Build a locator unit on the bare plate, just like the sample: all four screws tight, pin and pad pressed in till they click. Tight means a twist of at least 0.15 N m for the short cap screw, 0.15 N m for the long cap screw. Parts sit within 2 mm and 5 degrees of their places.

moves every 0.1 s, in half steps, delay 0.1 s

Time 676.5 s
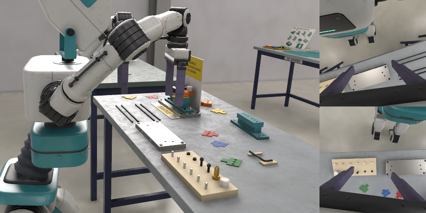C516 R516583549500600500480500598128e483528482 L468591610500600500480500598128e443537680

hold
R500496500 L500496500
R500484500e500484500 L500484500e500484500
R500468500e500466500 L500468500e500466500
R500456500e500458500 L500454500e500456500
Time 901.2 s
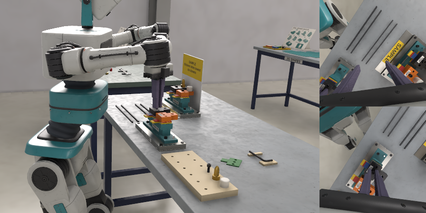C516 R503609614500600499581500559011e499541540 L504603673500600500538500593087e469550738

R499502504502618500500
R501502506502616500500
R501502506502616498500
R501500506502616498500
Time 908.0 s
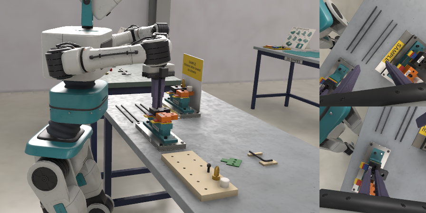C516 R503609615500600499592500539012e499540540 L504603673500600500538500593087e469550738

R500500502500616498500
R500500502500616498500
R502500502502616498500
R502500502502616500500
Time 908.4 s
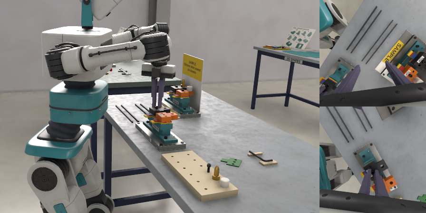C516 R503609615500600499588500452012e498537540 L504603673500600500538500593087e469550738

R502500502500616500500e493474503
R502500502500616498500
R502502502500616498500
R502502502500616500500
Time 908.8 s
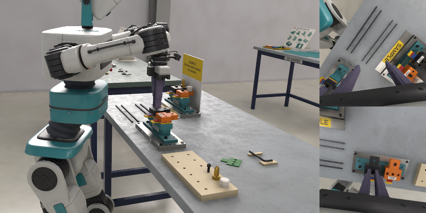C516 R503609615500600500517500401012e497532540 L504603673500600500538500593087e469550738

R502500502500616500500
R502500502500616500500
R502500500500614500500
R502500500500610498500
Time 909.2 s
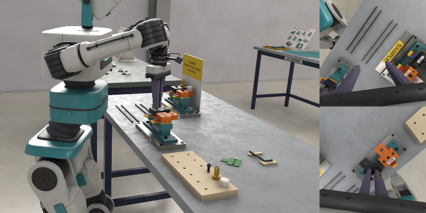C516 R503609615499600500434500425012e495527541 L504603673500600500538500593087e469550738

R502500500498598500510
R502500500500564500506
R502500500500530498500
R502500500500512500500
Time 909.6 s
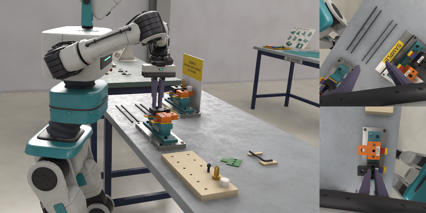C516 R503609615500600500403500476014e494523543 L504603673500600500538500593087e469550738

hold
R498502500
hold
hold
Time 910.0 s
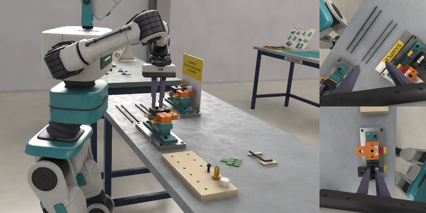C516 R503609615500600500402500479018e494523543 L504603673500600500538500593087e469550738

hold
R500500500500450500500
R500500500500400500500
R500500500500384500500
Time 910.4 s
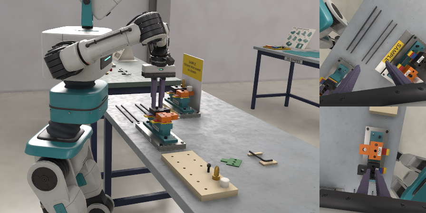C516 R503609615500600500417500445018e495526542 L504603673500600500538500593087e469550738

R500500500500384500500
R500500500500384500500
R502500500500384500500
R502500500500384500500
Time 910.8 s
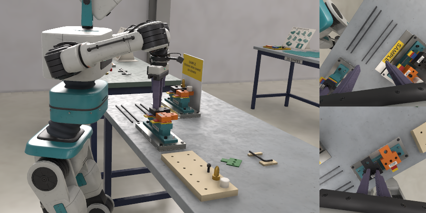C516 R503609615499600500492500400018e497532541 L504603673500600500538500593087e469550738

R500500500500384500500e505514497
R498500500500384500500
R500500500500384500500
R500500500500384500500
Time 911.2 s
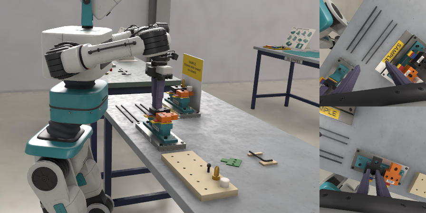C516 R503609615500600499573500431018e498536540 L504603673500600500538500593087e469550738

R500500500500384500500
R500502500500384500500
R500500500500384500500
R500500500500384500500
